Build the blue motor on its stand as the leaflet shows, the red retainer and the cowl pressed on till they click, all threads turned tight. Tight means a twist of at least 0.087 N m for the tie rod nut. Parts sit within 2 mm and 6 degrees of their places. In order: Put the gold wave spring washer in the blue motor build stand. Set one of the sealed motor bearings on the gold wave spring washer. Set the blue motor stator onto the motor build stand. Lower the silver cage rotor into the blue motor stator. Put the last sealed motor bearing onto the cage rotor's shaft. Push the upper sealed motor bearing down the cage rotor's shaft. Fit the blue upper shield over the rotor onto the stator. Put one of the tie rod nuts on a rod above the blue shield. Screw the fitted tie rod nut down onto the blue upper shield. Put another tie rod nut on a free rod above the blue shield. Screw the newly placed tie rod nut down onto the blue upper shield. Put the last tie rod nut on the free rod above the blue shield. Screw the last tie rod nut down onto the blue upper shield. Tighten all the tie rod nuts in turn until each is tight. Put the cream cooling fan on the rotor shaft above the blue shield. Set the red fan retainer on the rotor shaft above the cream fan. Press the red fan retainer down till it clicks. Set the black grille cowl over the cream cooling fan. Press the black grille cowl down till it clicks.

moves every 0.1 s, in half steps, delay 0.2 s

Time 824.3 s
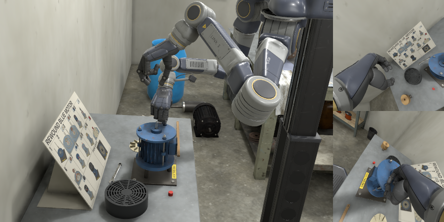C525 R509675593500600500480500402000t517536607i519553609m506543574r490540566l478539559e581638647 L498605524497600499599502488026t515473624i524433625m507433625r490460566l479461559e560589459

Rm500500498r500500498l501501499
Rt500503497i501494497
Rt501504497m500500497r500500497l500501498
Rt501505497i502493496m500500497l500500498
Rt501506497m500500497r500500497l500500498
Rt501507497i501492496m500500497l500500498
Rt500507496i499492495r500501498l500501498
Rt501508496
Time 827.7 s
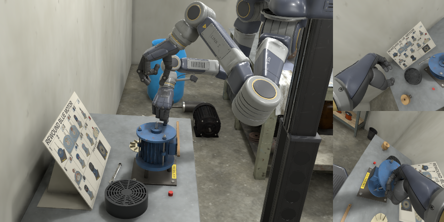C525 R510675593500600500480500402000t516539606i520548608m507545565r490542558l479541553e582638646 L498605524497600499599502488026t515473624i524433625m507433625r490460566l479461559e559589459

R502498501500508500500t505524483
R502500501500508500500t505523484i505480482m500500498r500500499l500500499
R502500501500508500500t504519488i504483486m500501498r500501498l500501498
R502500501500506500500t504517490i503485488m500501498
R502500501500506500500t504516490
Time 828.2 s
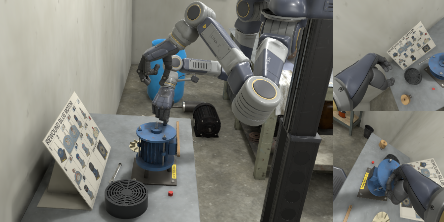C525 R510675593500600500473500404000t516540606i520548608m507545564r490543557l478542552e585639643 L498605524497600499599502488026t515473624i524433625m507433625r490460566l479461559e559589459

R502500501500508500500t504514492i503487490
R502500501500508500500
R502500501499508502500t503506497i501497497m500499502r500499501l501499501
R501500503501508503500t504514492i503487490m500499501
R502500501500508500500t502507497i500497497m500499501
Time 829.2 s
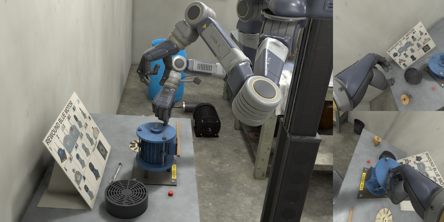C525 R510675593499600500459499409000t516540606i521549607m507545564r490542557l478541552e591640635 L498605524497600499599502488026t515473624i524433625m507433625r490460566l479461559e559589459

R502498501500508500500m500500499
R501500503500508500500t506522484i505480481r500500499
R501500503500508500500t507524482i506478479
R501500503500508500500t507526479i506476476
R501500503500508500500
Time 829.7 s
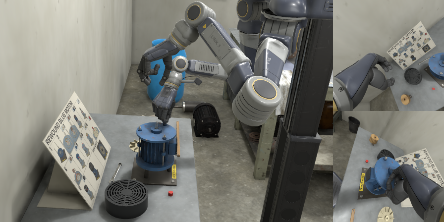C525 R510675593500600500453499412000t515540606i520548608m507545563r489543556l478542551e593640630 L498605523497600499599502488026t515473624i524433625m507433625r490460566l479461559e559589459

R501500503500508500500
R501500503500508500500
R501500503500508500500
hold
hold
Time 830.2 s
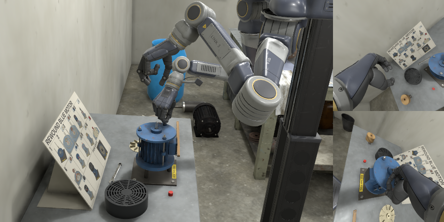C525 R510675593500600499446500416000t515541606i520548608m507545563r490543556l478542551e596640626 L498605523497600499599502488026t515473624i524433625m507433625r490460566l479461559e559589459

Ri506477476
Rt506518487i504485485m500499502r500499502l500499501
Rt504502497i500503496m500499506r500499504l501498505
Rt503487500i498518500m500498509r500497507l501497506
Rt502486501i497519501m499499509r500498508l501498507
Rt501486502i498515502
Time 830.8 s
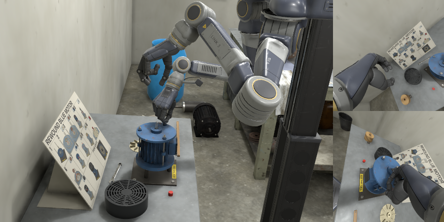C525 R510675593500600500445500417000t515541605i520549607m507544565r490542558l478541552e596640625 L498605523497600499599502488026t515473624i524433625m507433625r490460566l479461559e559589459

Rr500500502l500500502
Rr500500501l500500501
Rr500500501
hold
hold
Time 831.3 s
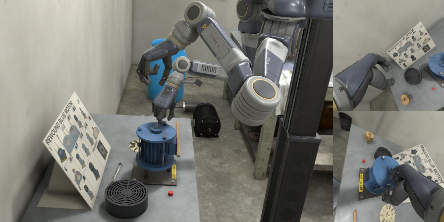C525 R510675593500600500445500417015t517526606i517568608m506543574r490540565l478539559e596640625 L498605523497600499599502488026t515473624i524433625m507433625r490460566l479461559e559589459

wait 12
R502498501500488500500
R502498501500474500500
R503500502500468500500
R503500502499468502500
R502500501499468502500
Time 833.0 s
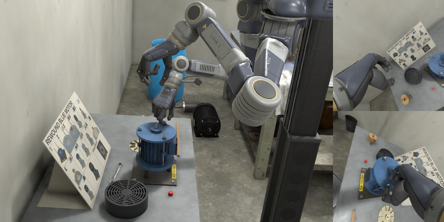C525 R510675593500600500450500413015t517526606i517568608m506543574r490540566l478539559e593640631 L498605523497600499599502488026t515473624i524433625m507433625r490460566l479461559e560589459

R503498499500468500500
R503498499500468500500
R502500501500468500500
R502500501500468500500
R503498499500468500500
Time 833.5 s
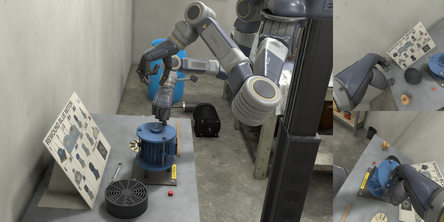C525 R510675593500600500482500402015t517526606i517568608m506543574r490540566l478539559e582638646 L498605524497600499599502488026t515473624i524433625m507433625r490460566l479461559e560589459

R504498500500468500500
R503500502497470501500
R503500502498482499500
R503498499500494500500
hold
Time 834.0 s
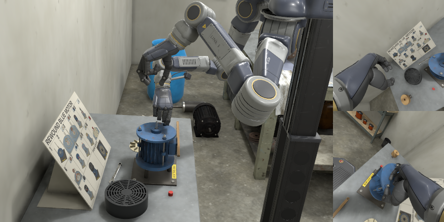C525 R510675593499600500512500401015t517526606i517568608m506543574r490540566l478539559e571634653 L498605524497600499599502488026t515473624i524433625m507433625r490460566l479461559e560589459

hold
hold
hold
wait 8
R499504502500492500500t500503500i500498500
R496506502501484498500t500503499i500497499
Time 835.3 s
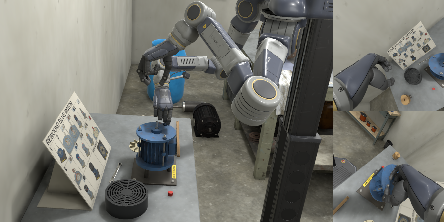C525 R510675592500600500515500401015t517526606i517568608m506543574r490540566l478539559e570634654 L498605524497600499599502488026t515473624i524433625m507433625r490460566l479461559e560589459

R495506501500480500500t501511496i502489496m500500498r500500498l501501498
R496506500500482500500t500502499i500497499m500501500r501500500l501500500e468484511
R497504501500490500500t501510496i502490496m500501499r500500498l501500499
R502500501500496500500t500497502i499503502m500500502r500500501l500500501
Rt500501500i500496500m501500500r499500500
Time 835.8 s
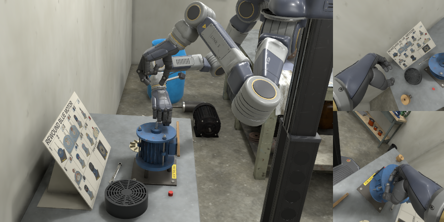C525 R509677592500600500528500404004t518533604i519561605m506543572r490540565l479539558e563631655 L498605524497600499599502488026t515473624i524433625m507433625r490460566l479461559e560589459

Rt500495503i499505503m500500502r500500501
Rm500500501
hold
hold
hold
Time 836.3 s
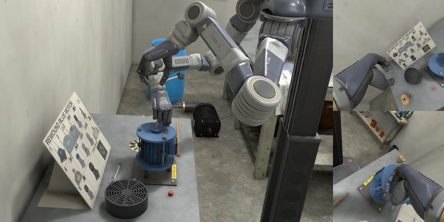C525 R509677592500600500530500404006t518532606i518562607m506543574r490540566l479539559e562631656 L498605524497600499599502488026t515473624i524433625m507433625r490460566l479461559e560589459

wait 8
Rt500503500i500498500
Rt499505500i500495500
hold
Rt500503500i501495500
Rt500499500i500495500
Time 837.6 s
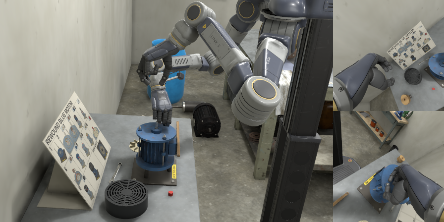C525 R509677592500600500529500404005t518533606i518562608m506543574r490540566l479539559e562631656 L498605524497600499599502488026t515473624i524433625m507433625r490460566l479461559e560589459

Rt500496500i500495500
Rt500496500i500495500
Rt500500499i500499499
Rt501505498i501496497m500500499r500500499l500500499
Rt501506498i501496497m500500498r500500498
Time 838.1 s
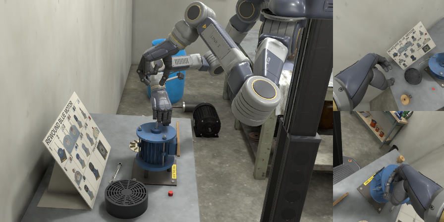C525 R509677592500600500529500404002t517532607i519555609m506543574r490540566l479539559e562631656 L498605523497600499599502488026t515473624i524433625m507433625r490460566l479461559e560589459

Rt501505498m500500497l500500498
Rt501506498i501494497r500501498
Rm500500498l501500498
Rt501507497i502492496m500500498r500501498
Rt501508496
Ri502491495
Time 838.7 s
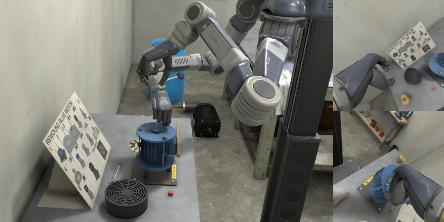C525 R509677592500600500530500404000t518535606i519555608m506543572r490541563l478539557e562630656 L498605523497600499599502488026t515473624i524433625m507433625r490460566l479461559e560589459

hold
Rt501510495i500490494m500500499l500501499
hold
Rt501511494i498489493r500500499
Rt502512494
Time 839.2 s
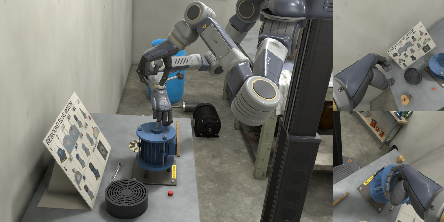C525 R508677592500600500529500404000t518535606i523554608m506543570r490541562l479540556e562630656 L498605523497600499599502488026t515473624i524433625m507433625r490460566l479461559e560589459

Rt503513494i497489493m500501499r500500498l500500499
Rt504513493i500487492m500501498
Rt504514492i502486491
Ri503486490
Rt504515491i503485490
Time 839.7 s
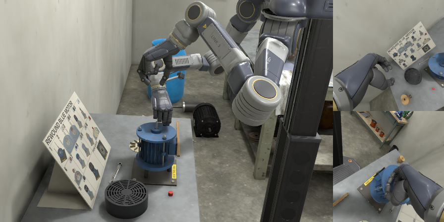C525 R509677592500600500530500404000t516535607i519555609m506544568r490541560l479540555e562631656 L499605524497600499599503488026t515473624i524433625m507433625r490460566l479461559e560589459

Rt503516491
Ri503484489
Rt504517490l500500499
hold
Rt504518489i504483488
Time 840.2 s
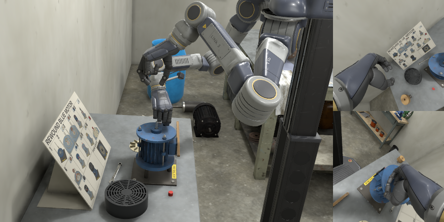C525 R509677592500600500530500404000t517535606i519555609m506544567r490541560l479540554e562630656 L498605524497600499599502488026t515473624i524433625m507433625r490460566l479461559e560589459

hold
Rt504519488i504482487m500500499r499501499
hold
Rt504521487i504481485
hold
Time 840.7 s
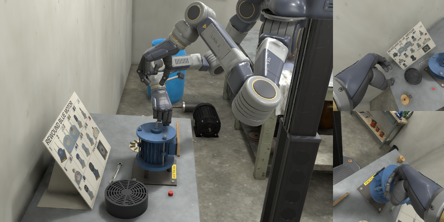C525 R509677592500600500530500405000t517535606i519555609m506544567r490542559l478540554e562630656 L498605524497600499599502488026t515473624i524433625m507433625r490460566l479461559e560589459

R501502503500512500500t504521486i504480484m500500499r500500499l500501499
R501502503500528500500
R501502503500524500500t504522485i504479483
hold
Rt505523484i505478482m500500499
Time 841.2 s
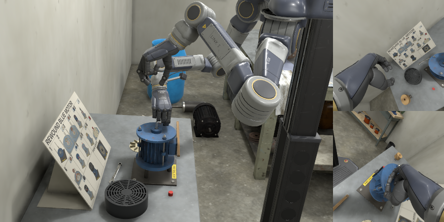C525 R509677592501600500518500402000t517535606i519555609m506544565r490542558l478541553e566632655 L498605523497600499599502488026t515473624i524433625m507433625r490460566l479461559e560589459

hold
R501502503499502502500t505524483i505477481r500501499l501500499
R501502503499514502500
R501502503500528500500t506525482
R499502502502524501500t506526482i506476480r500500499
hold
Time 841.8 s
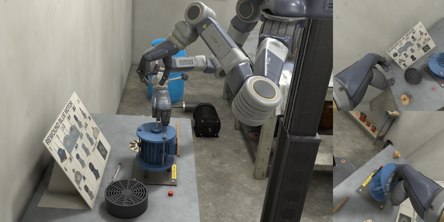C525 R509677592500600500512500401000t516535607i519555609m506544564r490543557l478541552e569633654 L498605523497600499599502488026t515473624i524433625m507433625r490460566l479461559e560589459

R498502503t507527480i506475478m500501499
hold
Rt508528479i507474477r500501499
hold
hold
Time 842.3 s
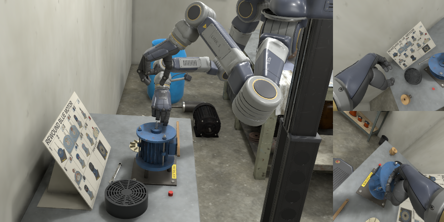C525 R509677592500600500503500400000t515535607i519555609m506545564r490542557l479541552e572635653 L498605523497600499599502488026t515473624i524433625m507433625r490460566l479461559e559589459

R498502503500518500500
R498502503500530500500
R498502503500524500500
hold
hold
hold
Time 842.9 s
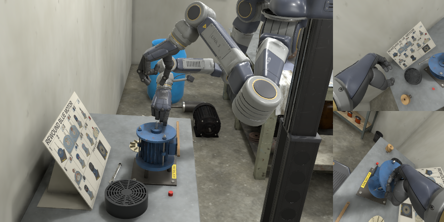C525 R509677593500600500490500401000t514535607i519556609m506545563r490543556l479541551e577637650 L499605523497600499599502488026t515473624i524433625m507433625r490460566l479461559e559589459

hold
R502500501500500500500
hold
hold
hold
R503498502500500500500t510528478m500500499l500501499
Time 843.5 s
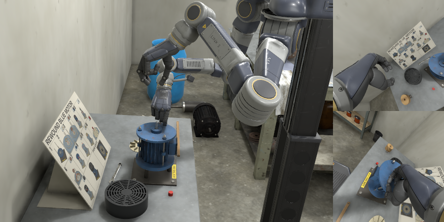C525 R509676593501600500490500401000t514535607i519556609m506545563r490543556l479541551e577637650 L498605524497600499599502488026t515473624i524433625m507433625r490460566l479461559e559589459

hold
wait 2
Rt508521485i505480485
Rt502507497i501493497
Rt500499500i500501500
Rt500497500i500503500
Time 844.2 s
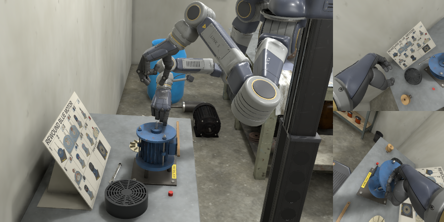C525 R509676593501600501490501400000t514535607i519556609m506545563r490543556l478542551e577637650 L498605523497600499599502488026t515473624i524433625m507433625r490460566l479461559e560589459

R502500501t500496500i500504500
Rt500494500i499507500m500500501r500499501l500499501
Rt502496500i499507499m500499505r500498503l500498504
Ri499505498m500498507r500497505l501497504
Rt503500499m500498508r500498506l501498505
Ri500500499m500500506
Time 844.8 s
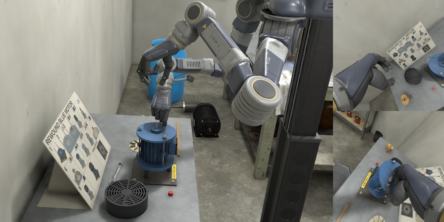C525 R509676593501600500490501401009t514530607i518562609m506545564r490542557l478541552e577637650 L498605524497600499599502488026t515473624i524433625m507433625r490460566l479461559e560589459

Rm500500505
Rr500500502l500500502
Rt500501500r500500502
Rr500500502l500500502
Rr500500502
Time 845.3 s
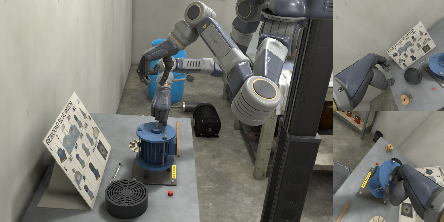C525 R509676592501600500490501401009t517530606i518564608m506543574r490540564l479539557e577637650 L498605524497600499599502488026t515473624i524433625m507433625r490460566l479461559e560589459

hold
Rl501500501
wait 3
R502480501499504502500t500499500
R501462494499508502500
R508454467499510502500
R515458439499514502500
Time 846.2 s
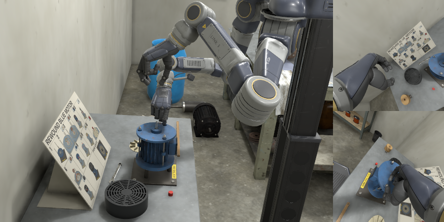C525 R509674592500600500488500401008t517530606i518564608m506543574r490540566l479539560e577637649 L498605524497600499599502488026t515473624i524433625m507433625r490460566l479461559e560589459

R510474420499520502500
R499494411500526500500
R491516422500528500500
R487530441499526502500
R489530463499518502500
